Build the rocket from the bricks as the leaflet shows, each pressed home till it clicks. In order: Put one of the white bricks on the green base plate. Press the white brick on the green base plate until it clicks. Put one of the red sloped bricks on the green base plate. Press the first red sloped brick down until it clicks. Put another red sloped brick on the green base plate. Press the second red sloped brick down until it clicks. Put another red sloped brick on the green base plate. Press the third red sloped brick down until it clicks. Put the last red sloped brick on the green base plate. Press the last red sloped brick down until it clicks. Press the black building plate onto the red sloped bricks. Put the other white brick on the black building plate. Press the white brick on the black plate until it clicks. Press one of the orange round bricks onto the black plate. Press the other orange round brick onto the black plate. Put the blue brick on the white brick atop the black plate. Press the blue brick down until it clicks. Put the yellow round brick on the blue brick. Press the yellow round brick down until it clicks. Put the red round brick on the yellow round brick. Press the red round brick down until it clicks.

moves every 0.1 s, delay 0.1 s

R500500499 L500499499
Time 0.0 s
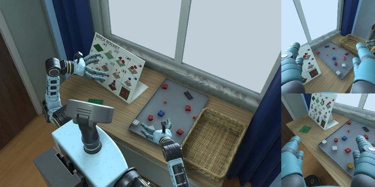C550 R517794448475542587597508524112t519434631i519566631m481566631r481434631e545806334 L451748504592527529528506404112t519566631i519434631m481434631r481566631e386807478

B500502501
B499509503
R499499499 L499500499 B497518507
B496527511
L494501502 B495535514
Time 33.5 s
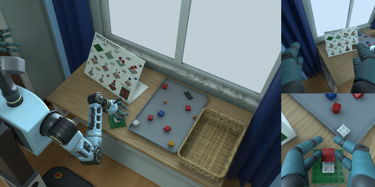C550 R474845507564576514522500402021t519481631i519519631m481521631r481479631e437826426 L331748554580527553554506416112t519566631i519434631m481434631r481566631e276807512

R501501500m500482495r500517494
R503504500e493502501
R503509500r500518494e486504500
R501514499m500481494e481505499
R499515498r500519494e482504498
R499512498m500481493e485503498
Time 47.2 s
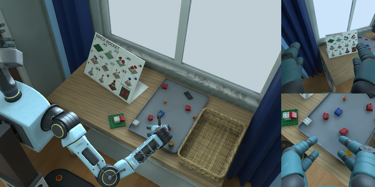C550 R522824464493577563600500510042t519471631i519529631m481530631r481471632e466789382 L329735547577527558559506419112t519566631i519434631m481434631r481566631e277794501

B491452555
B491447562
B490442568
B489438573
B489434577
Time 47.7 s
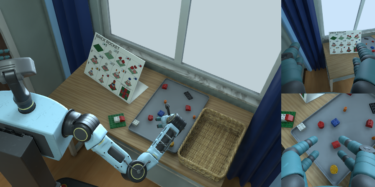C550 R533824481481577560595500530042t519471631i519529631m481530631r481471632e495789389 L327735522563527573574506433112t519566631i519434631m481434631r481566631e285794466

B489432580
B489430582
B489429582
B489429582
B489431582
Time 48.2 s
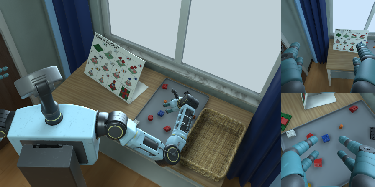C550 R541824507464577552583500556042t519471631i519529631m481530631r481471632e531789409 L333735488540527588590506457112t519566631i519434631m481434631r481566631e309794423

B489432580
B489435576
B489438572
B490443568
B490447562
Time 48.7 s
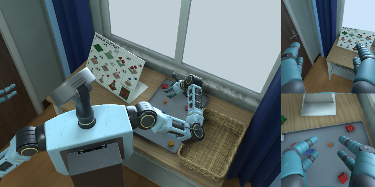C550 R542825535451577540563501577042t519471631i519529631m481530631r481471632e560789438 L348735457513527595599506484112t519566631i519434631m481434631r481566631e342794388

B491453555
B492459548
B494466540
B495473532
B496480523
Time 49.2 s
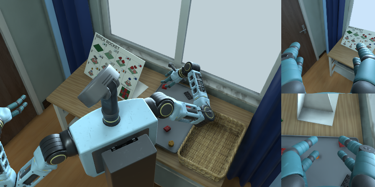C550 R539825553444577530547501588042t519471631i519529631m481530631r481471632e574789461 L362735440495527596600506504112t519566631i519434631m481434631r481566631e370794371

B497488514
B498495506
hold
hold
hold
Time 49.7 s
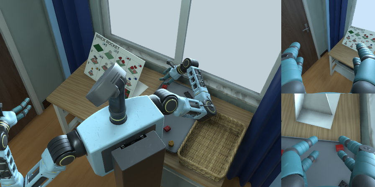C550 R537825558443577527543501590042t519471631i519529631m481530631r481471632e577789467 L366735436490527596599506508112t519566631i519434631m481434631r481566631e378795367

hold
hold
hold
hold
R500500500
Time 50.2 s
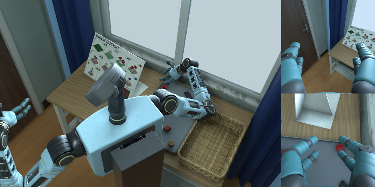C550 R537825558443577527543501590042t519471631i519529631m481530631r481471632e577789467 L366735436490527596599506508112t519566631i519434631m481434631r481566631e378794367

R500507504500499500500
R500515511500497500500
R500525519500496499500
R500532525500495499500
R500536529500494498500
